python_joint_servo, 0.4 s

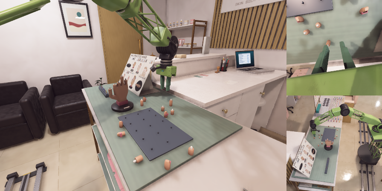R joints -6 58 61 0 61 11, 1090 107 110, -1 0 -100, 10 100 0, 33. Torso joints 690. Base. Camera 525 -340 362, 61 70 -37, 74 -67 -3
arm.servo_j([-0.103, 1.017, 1.058, 0.005, 1.073, 0.199])
arm.gripper.move(0.033)
torso.move(0.690)
base.move(0.000, 0.000, 0.000)

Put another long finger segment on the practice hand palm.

arm.servo_j([-0.071, 1.068, 1.018, 0.002, 1.057, 0.168])
